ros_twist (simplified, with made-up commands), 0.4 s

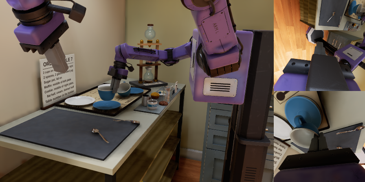R 509 -208 124, 20 19 -96, -89 44 -10, 7. L 458 481 368, -7 -53 -85, -22 -82 53, 0. Base. Camera 201 1000 464, 15 -95 -26, -99 -16 2

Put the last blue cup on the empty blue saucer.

right_twist: {linear: {x: 0.012, y: -0.065, z: -0.069}, angular: {x: 0.01, y: -0.02, z: 0.37}}
right_gripper: {position: 0.000}
left_twist: {linear: {x: 0.000, y: 0.000, z: 0.000}, angular: {x: 0.00, y: 0.00, z: 0.00}}
left_gripper: {position: 0.000}
cmd_vel: {linear: {x: 0.000, y: 0.000}, angular: {z: 0.000}}
